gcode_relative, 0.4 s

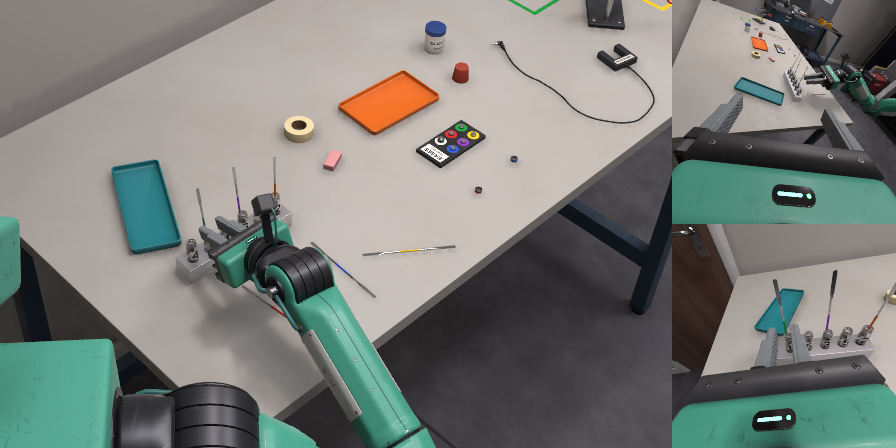R 587 -253 98, 78 55 -30, 59 -80 7, 19. L 606 130 226, 26 -93 -27, -93 -31 17, 110. Camera -580 -295 1275, 70 -8 -71, -8 -100 3

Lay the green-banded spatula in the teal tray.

T1 G91 G1 X17.8 Y12.5 Z-7.9
T2 G91 G1 X0.0 Y0.2 Z0.0
